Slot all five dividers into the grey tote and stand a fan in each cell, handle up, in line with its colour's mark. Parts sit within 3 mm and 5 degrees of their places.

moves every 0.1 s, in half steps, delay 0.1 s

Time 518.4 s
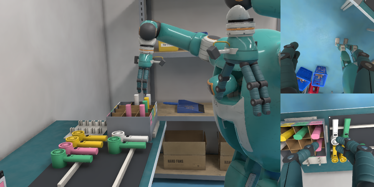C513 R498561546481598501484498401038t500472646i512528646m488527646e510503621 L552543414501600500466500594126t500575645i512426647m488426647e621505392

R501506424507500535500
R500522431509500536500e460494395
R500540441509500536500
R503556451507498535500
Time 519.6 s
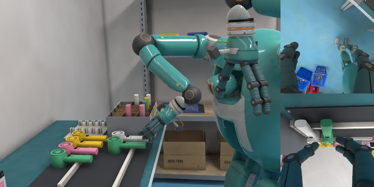C513 R498603521422560514484503401038t500472646i512528646m488527646e500520552 L552544414501600500466500594126t500575645i512426647m488426647e620505392

R500514497e512500474
R500506500500500500500
R500500500
hold
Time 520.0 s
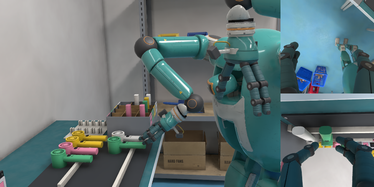C513 R497604520420558514484503401038t500472646i512528646m488527646e501520549 L552544414501600500466500594126t500575645i512426647m488426647e621505392

hold
hold
R498508503t500499500i500501500m500502500
R494516505
R488526506
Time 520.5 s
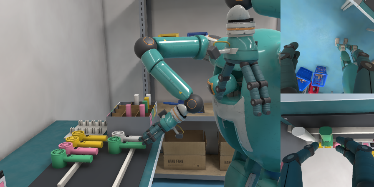C513 R497606521420559515484503401040t500471646i512528646m488528646e501521549 L552544414501600500466500594126t500575645i512426647m488426647e621505392

R488532506
R492530504
R494520501
R497510500
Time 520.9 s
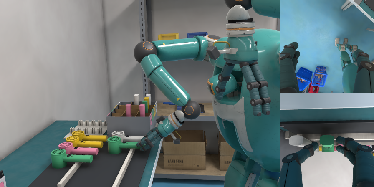C513 R495612522420559515484503401040t500471646i512528646m488529646e501526550 L552544414501600500466500594126t500575645i512426647m488426647e621505392

hold
hold
R500502500t500505500i500496500m500496500
Rt500513500i500488500m500488500
hold
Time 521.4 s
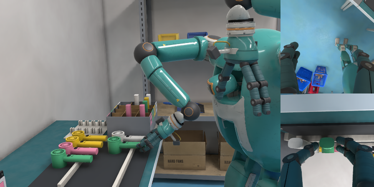C513 R495613522420559515484503401033t500475646i512525647m488526646e501526550 L552544414501600500466500594126t500575645i512426647m488426647e621505392

Rt500506500i500489500m500488500
Ri500499499m500499500
R500498500t500515494i500490496m500492497
R500488500t500527487i500482492m500484493
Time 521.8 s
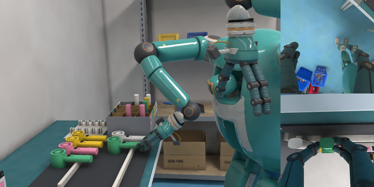C513 R495613522420559514484503401025t500478647i512521647m488520647e501526550 L552544414501600500466500594126t500575645i512426647m488426647e621505392

R500472500t500534481i500474489m500476489
R500444500498500489500i500473489e496440526
R500420500496500478500t500531483i500472488e493410551
R497402500495500472500t500530484e497398576
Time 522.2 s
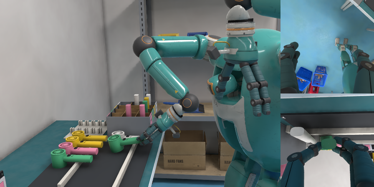C513 R495604522424563514485503401020t500482644i512522647m488518646e500520552 L552543414501600500466500594126t500575645i512426647m488426647e621505392

R497396500493500468500e504402594
R496392502493500468500e514408601
R496396505495500466500e519424600
R493394513493500465500e526436605
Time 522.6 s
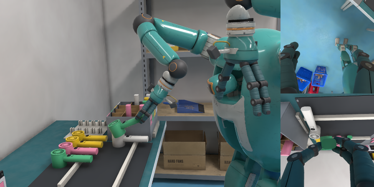C513 R494578522444582510486502401020t500482644i512522647m488518646e502494578 L552543414501600500466500594126t500575645i512426647m488426647e621505392

R491398523493500465500
R490400535493498465500
R488404543495498466500
R487408549495500466500
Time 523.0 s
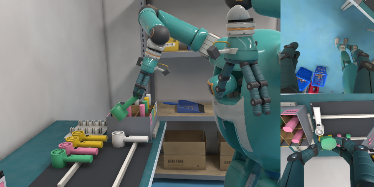C513 R493556529468594504487500401020t500482644i512522647m488518646e509486601 L552543414500600500466500594126t500575645i512426647m488426647e621505392

R483412554495500466500
R482424566496498465500
R481440578494498464500e527508559
R477462590493500465500e526512556
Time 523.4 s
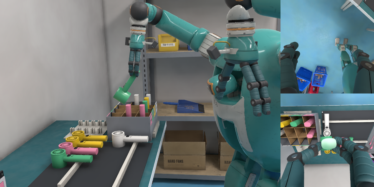C513 R490540541491600500488499401020t500482644i512522647m488518646e513487612 L552544414501600500466500594126t500575645i512426647m488426647e621505392

R475480600495500466500
R475496603496500468500
R475500603497498470500
R476504601497498470500
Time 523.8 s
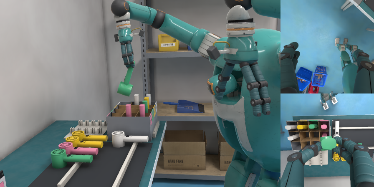C513 R484536566519598495488497401020t500482644i512522647m488518646e519493627 L552544414501600500466500594126t500575645i512426647m488426647e621505392

R478508595495500469500t500529485i500471487
R485526565495500469500
R490542535495498472500e484514491
R495540511498498479500
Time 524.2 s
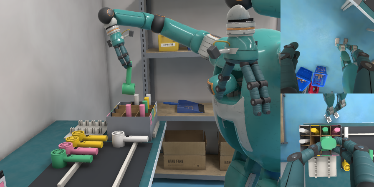C513 R481541581541591491488495401020t500482644i512522647m488518646e518498629 L552543414501600500466500594126t500575645i512426647m488426647e621505392

R499526502499500487500
R500514500
hold
hold
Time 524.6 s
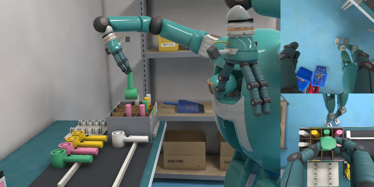C513 R481545581547588491488496401020t500482644i512522647m488518646e517499628 L552543414501600500466500594126t500575645i512426647m488426647e621505392

hold
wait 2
R500512500500502500500t500524489i500476490m500481492
R499526502501504498500t500520492i500479492m500484494
R499540502501506498500t500518494i500481493m500487495
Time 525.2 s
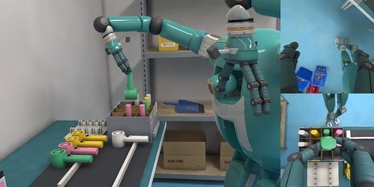C513 R481547581546588490487496401021t500482645i512522647m488518646e516500628 L552543414501600500466500594126t500575645i512426647m488426647e621505392

R499548502501506498500t500516495i500482494m500488496
R500544503500504500500t500515494i500484494m500490496
R502536501500502500500t500515495i500483494m500491497
R500528500t500514495i500484494
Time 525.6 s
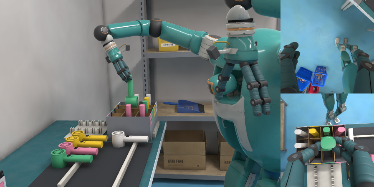C513 R480557581547588489483497401021t500481646i512522647m488518646e516503629 L552544414501600500466500594126t500575645i512426647m488426647e621505392

R500522500t500513495m500492497
R500512500i500485494
R500504500m500493497
Ri500486495m500493498
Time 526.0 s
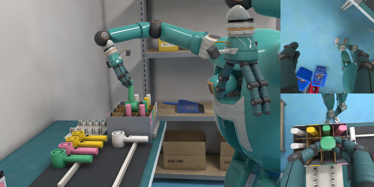C513 R480561581547588489483497401022t500480646i512521647m488518646e516504629 L552544414501600500466500594126t500575645i512426647m488426647e621505392

hold
R500500500t500513495
R499510502
R499520502502500501500m500494498
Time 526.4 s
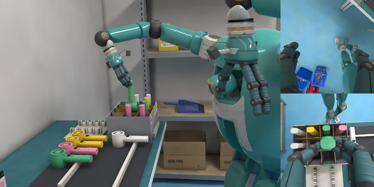C513 R480562581547588489483497401022t500480646i512522646m488518646e516504629 L552543414501600500466500594126t500575645i512426647m488426647e621505392

R500522500
R498524499
R497538500e495506496
R497552500498500499500e492508494
